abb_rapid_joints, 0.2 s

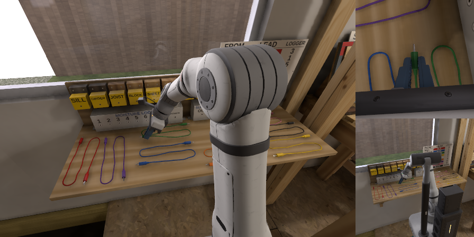R joints -10 15 111 38 53 -100, 524 193 36, 3 50 -86, 100 -6 0, 11. Torso joints 270. Base. Head -9 38. Camera 9 137 514, 78 -12 -61, -15 -99 0
MoveAbsJ [-10.0,15.3,110.7,38.0,53.0,-99.9], vmax, fine, tool0;
g_MoveTo 10.6;
Set_torso [269.7];
Set_base [0.0,0.0,0.0];
Set_head [-8.7,37.8];

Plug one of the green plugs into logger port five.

MoveAbsJ [-11.2,11.9,113.3,38.1,46.8,-87.9], vmax, fine, tool0;
g_MoveTo 0.0;
Set_base [0.2,0.0,0.0];
